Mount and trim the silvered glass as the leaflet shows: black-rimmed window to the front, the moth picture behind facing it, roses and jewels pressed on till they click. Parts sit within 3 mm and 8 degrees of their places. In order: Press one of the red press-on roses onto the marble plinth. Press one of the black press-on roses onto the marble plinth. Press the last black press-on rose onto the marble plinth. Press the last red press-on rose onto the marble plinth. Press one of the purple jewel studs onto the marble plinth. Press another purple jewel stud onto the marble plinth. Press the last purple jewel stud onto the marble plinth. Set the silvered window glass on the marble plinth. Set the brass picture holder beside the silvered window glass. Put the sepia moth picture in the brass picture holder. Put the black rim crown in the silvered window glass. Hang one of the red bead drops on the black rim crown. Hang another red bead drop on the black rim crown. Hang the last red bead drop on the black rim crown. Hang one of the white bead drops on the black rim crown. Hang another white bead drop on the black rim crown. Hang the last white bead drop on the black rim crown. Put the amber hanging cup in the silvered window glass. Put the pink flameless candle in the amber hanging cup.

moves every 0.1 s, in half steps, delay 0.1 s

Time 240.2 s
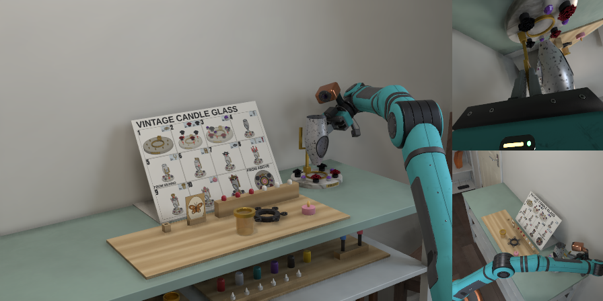C516 R568630730429549450553491416008

R495496483517500495500
R497498488
R498502494502500499500
hold
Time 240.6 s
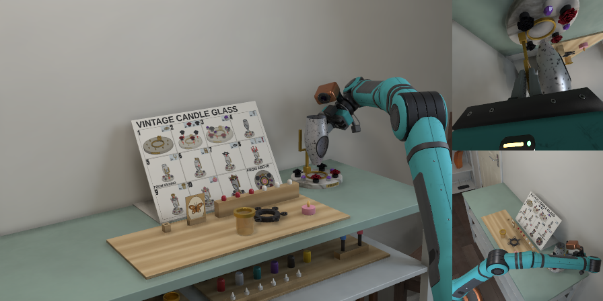C516 R567629727430557457553500415008

hold
hold
R496504495
R496512495
R496518495
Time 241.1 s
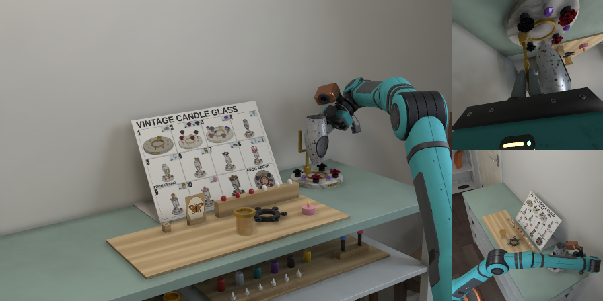C516 R567630727430557457553500415008

R497516497
R497510497
hold
hold
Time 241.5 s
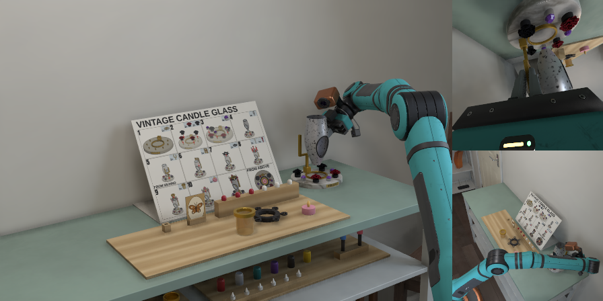C516 R567633727431557457553500415008

R499500496500500500510
R499500496500500500505
hold
R499496498
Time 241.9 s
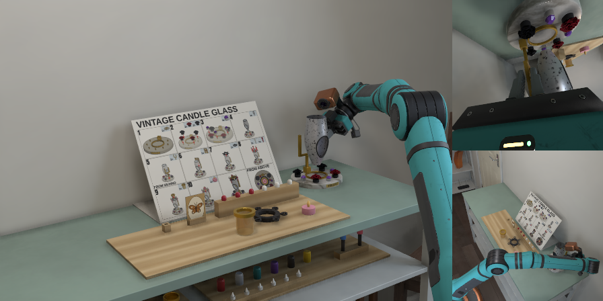C516 R567634727430557457553500415013

hold
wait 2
R512486505
R525474514
R540462524
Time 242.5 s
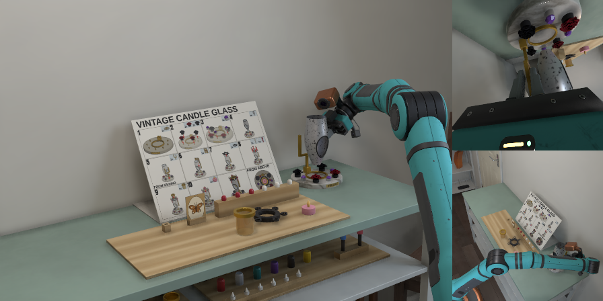C516 R567633727430557457553500415013

R539454527502502499500
R518440526503512495500
R487426520505522488500
R443408506509532481500
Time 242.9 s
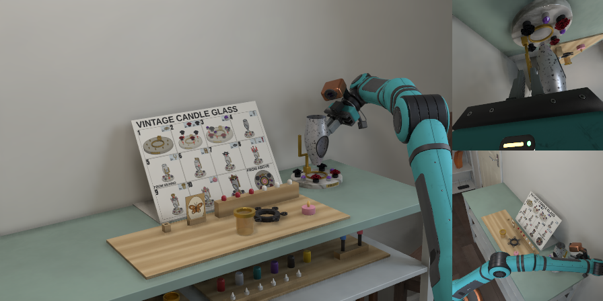C516 R573626732430558459551500414013

R412402489512538476500
R390408464513536473500
R381422440511530472503
R384446412509520474500
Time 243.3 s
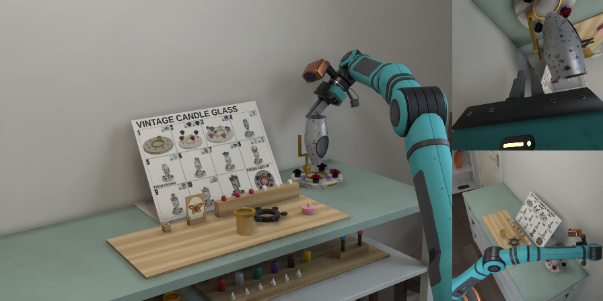C516 R561610732432569476533499405013

R389468392508512475500
R397488377508504477500
R402504372507500479504
R407516370505496482500
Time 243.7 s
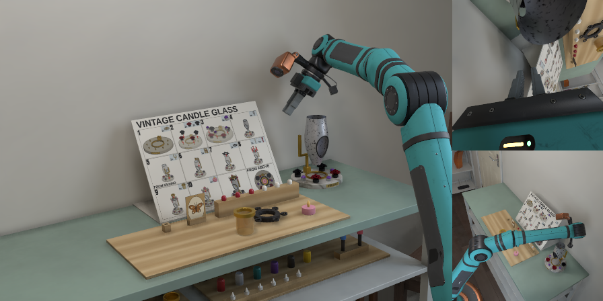C516 R541604715442580486524499403016

R413526369505494482500
R416530370505492482500
R416534370506490484500
R414536371504488484500
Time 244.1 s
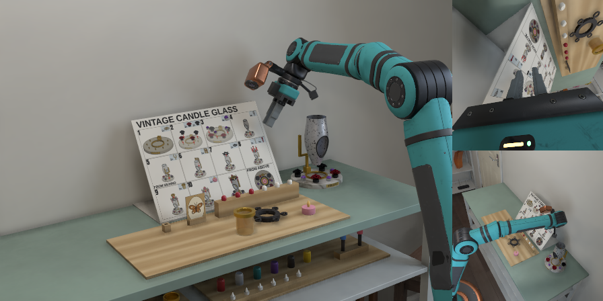C516 R525608692452587487526500404020

R414538372504488484503
R412540373506486484500
R413540375506484484500
R411542375507482481500
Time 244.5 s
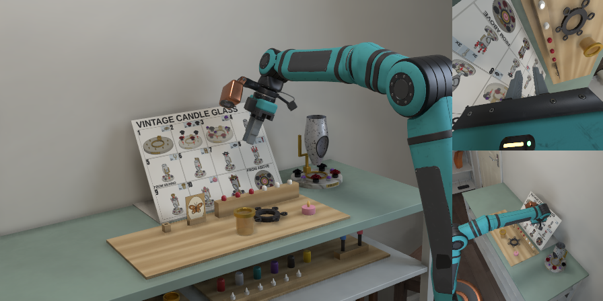C516 R509615669462592487533500406023

R410542378507482481500
R411542382507482481500
R416542386508482483500
R429538402508482485500
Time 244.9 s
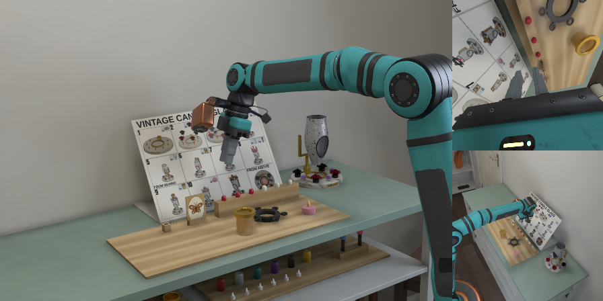C516 R493623648475596488543500410023

R443536423507486488500
R463530448504490493500
R479526469501494496500
R492514486
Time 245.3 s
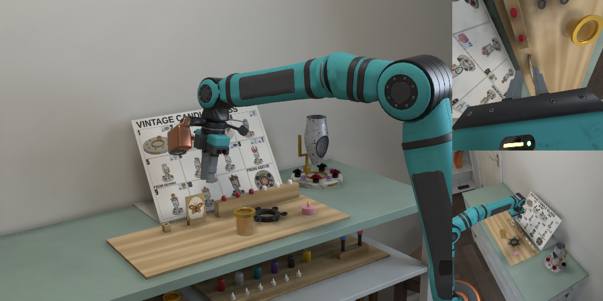C516 R482630633484598491551500414023

hold
hold
hold
hold
hold
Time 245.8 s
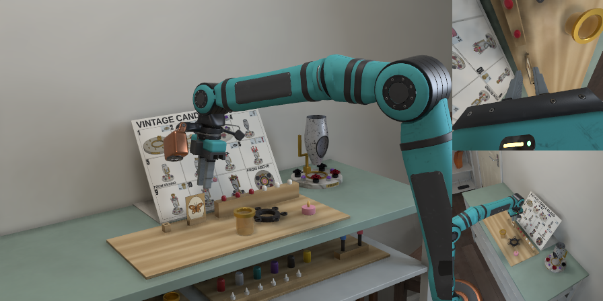C516 R480633631485598490553500415023

R504498499
R506498500
hold
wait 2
R504514499
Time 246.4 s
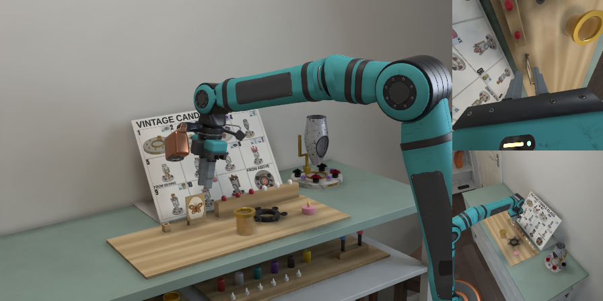C516 R481633631485598490553500415023

R504530499
R504538499
R504532499
R502518499
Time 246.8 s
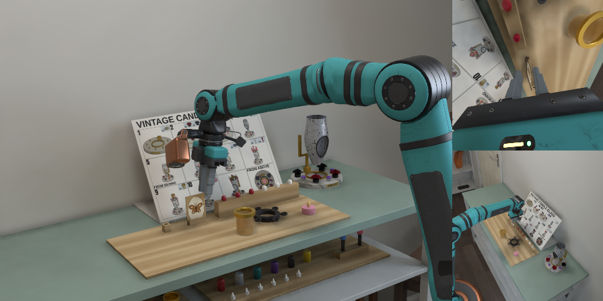C516 R481638631485598490553500415023

R502506499
hold
R503496497500500500477
hold
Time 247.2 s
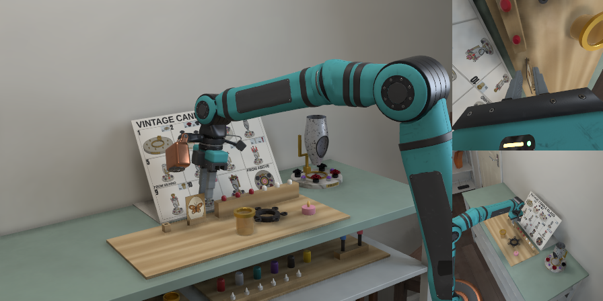C516 R481640632485598490553500415020

hold
R502498499
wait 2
R502480499
R502458501
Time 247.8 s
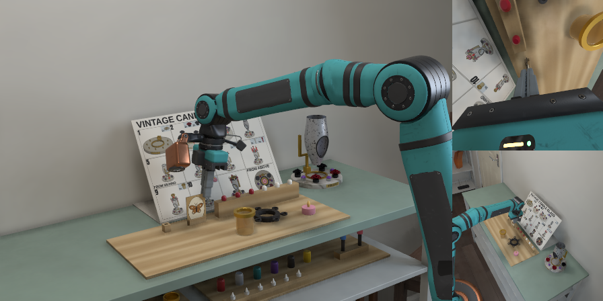C516 R481640631485598490552500415001

R510434512502498501500
R518422528502496501500
R535416557500492500500
R551414585500488500500
